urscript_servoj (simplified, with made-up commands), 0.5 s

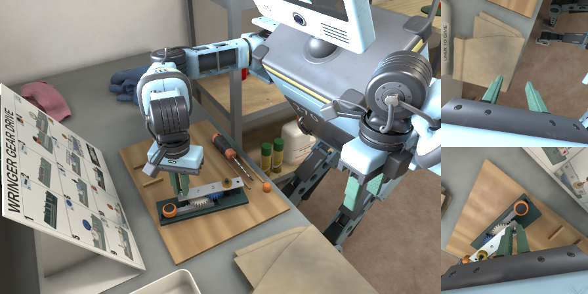R joints 128 11 -82 80 91 -99 -154, 551 -15 881, 1 0 -100, 68 -73 0, 10. L joints 148 66 -73 123 121 -115 -25, 363 310 1027, 0 0 -100, -100 0 0, 48. Torso joints 282. Base. Camera 766 516 1466, -41 -66 -64, -83 56 -4
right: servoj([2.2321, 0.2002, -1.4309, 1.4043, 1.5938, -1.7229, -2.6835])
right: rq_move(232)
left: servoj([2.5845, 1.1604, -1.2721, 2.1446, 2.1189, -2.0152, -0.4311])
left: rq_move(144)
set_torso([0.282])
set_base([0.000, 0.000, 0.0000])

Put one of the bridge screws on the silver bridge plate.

right: servoj([2.2153, 0.2006, -1.4391, 1.4025, 1.5865, -1.7116, -2.6873])
right: rq_move(236)
left: servoj([2.5841, 1.1596, -1.2724, 2.1424, 2.1180, -2.0157, -0.4325])
set_base([0.000, 0.000, 0.0002])
